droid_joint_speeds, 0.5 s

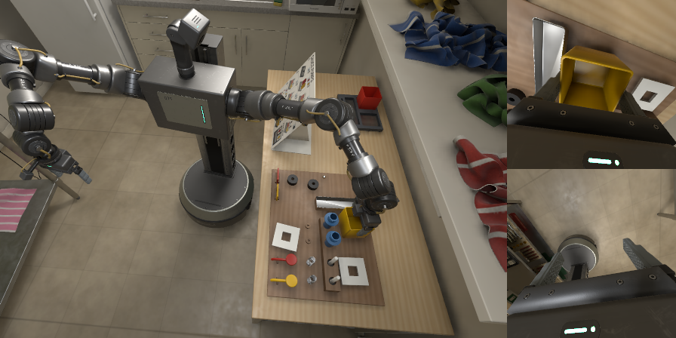R joints 137 33 -129 103 -72 35 152, 511 -302 153, 0 0 -100, 0 -100 0, 110. L joints -35 125 -7 61 -60 47 8, 402 755 78, 0 0 -100, 97 25 0, 90. Torso joints 612. Base. Camera 827 438 949, -54 -11 -84, -23 97 2

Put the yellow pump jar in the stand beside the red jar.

[0.00, 0.00, 0.00, 0.00, 0.00, 0.00, 0.00, 0.00, 0.01, 0.02, -0.01, -0.02, -0.01, 0.03, -0.01, 0.27, 0.000, 0.000, 0.000, 0.000]
